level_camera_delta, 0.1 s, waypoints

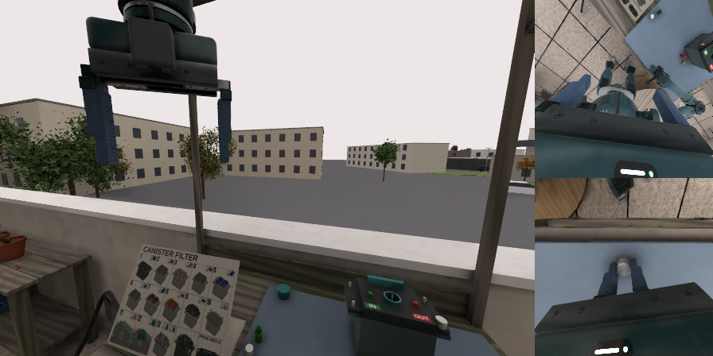R 155 571 206, 0 100 0, -100 0 8, 21. L -113 0 210, 0 100 0, 96 0 29, 110. Base. Camera 607, 0 14 99, 100 0 0

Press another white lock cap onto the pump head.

R600460550500591500479 L500499500 B500500500
